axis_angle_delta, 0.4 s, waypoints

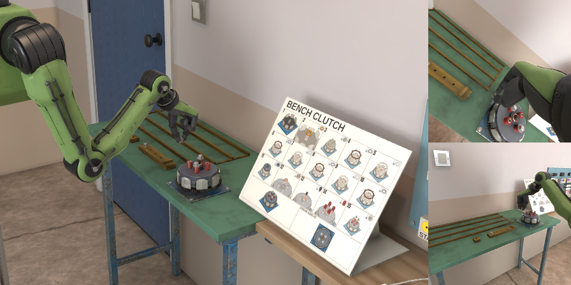R 504 -139 129, 0 3 -100, 100 3 0, 1, tips 15 35 124, 16 57 126, 7 45 63, -10 43 56. Base. Camera -501 -1511 844, 58 71 -40, 77 -63 1

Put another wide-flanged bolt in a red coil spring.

position: 0.0 0.0 0.0; rotation: 0.51 -0.02 0.86 0.5; gripper: 0.0; thumb: 0.1 1.0 -0.3; index: 0.2 -1.0 -0.4; middle: 0.0 0.0 0.0; ring: 0.0 0.0 0.0
base: 0.0 0.0 -8.4
